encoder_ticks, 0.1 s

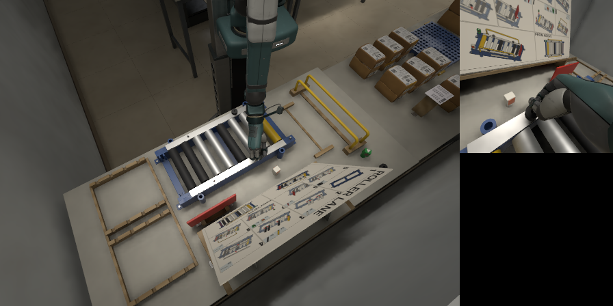R joints 15 45 131 -38 38, 526 -95 84, 28 31 -91, 71 -71 -3, 0, tips 27 56 115, 16 65 119, 0 66 121. Torso joints 742. Base. Camera 871 -325 902, -43 11 -90, 31 95 -3
2224,2555,3539,1618,2483,0,27,56,115,16,65,119,0,66,121,742,0,0,2048

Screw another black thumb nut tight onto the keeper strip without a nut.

2222,2554,3550,1613,2483,42,16,19,124,14,77,121,-1,75,122,742,0,0,2048
